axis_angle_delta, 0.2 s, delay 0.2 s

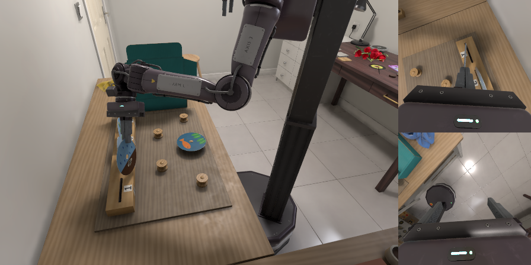R 389 -475 399, 0 0 -100, 0 -100 0, 110. L 410 481 169, -24 52 -82, 97 21 -15, 0. Base. Camera -32 921 637, 31 -73 -60, -92 -39 0

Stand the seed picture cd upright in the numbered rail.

right position: 0.0 0.1 0.0; rotation: -0.72 -0.70 -0.02 0.1
left position: 0.0 6.0 -1.2; rotation: 0.18 -0.29 0.94 23.2
base: 0.0 0.0 0.0
